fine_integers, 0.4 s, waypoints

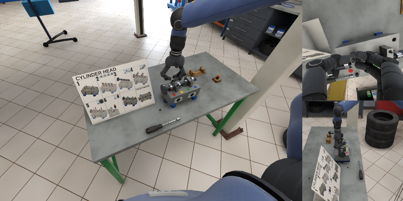R 759 -291 973, 0 0 -100, -8 -100 0, 11, tips 0 -17 158, 15 15 159, -15 17 160. Base. Head -12 49. Camera 134 -22 1541, 64 -13 -76, -21 -98 0
75937,-29134,97326,-31383,1191,68,1070,0,-1728,15833,1517,1524,15945,-1517,1660,15969,0,0,0,-2088,8546

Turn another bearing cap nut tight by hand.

75941,-29293,97338,-31282,2590,5,936,0,-1439,15836,1517,1337,15953,-1517,1404,15973,-9,1,-9,-2082,8546
